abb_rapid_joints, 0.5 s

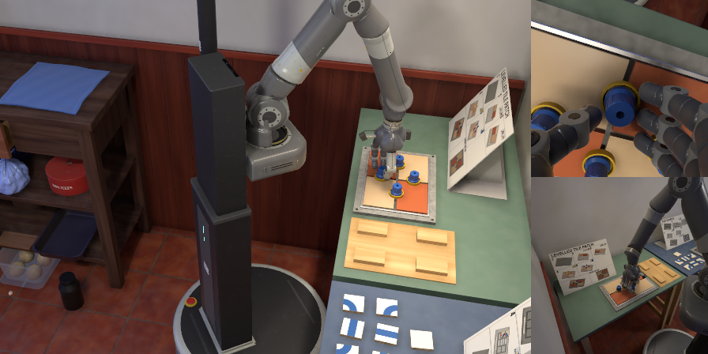R joints 18 28 7 129 -14 26 -80, 459 -82 60, 1 0 -100, 36 93 1, 36, tips 0 -31 176, 30 28 178, 0 29 178, -30 28 178. Torso joints 823. Base. Camera -595 -1476 1390, 31 71 -63, 92 -40 1
MoveAbsJ [18.0,27.8,6.9,129.3,-14.4,26.4,-80.5], vmax, fine, tool0;
g_MoveTo 36.2;
Set_thumb [0.0,-31.0,176.4];
Set_index [30.3,28.2,178.1];
Set_middle [0.0,28.5,178.1];
Set_ring [-30.3,28.0,178.3];
Set_torso [823.3];
Set_base [0.0,0.0,0.0];

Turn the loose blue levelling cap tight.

MoveAbsJ [28.3,29.2,19.6,129.5,-29.5,28.2,-125.3], vmax, fine, tool0;
g_MoveTo 36.3;
Set_thumb [0.0,-31.6,176.3];
Set_index [30.3,28.1,178.0];
Set_middle [0.0,29.0,177.8];
Set_ring [-30.3,27.3,177.7];
Set_torso [824.4];
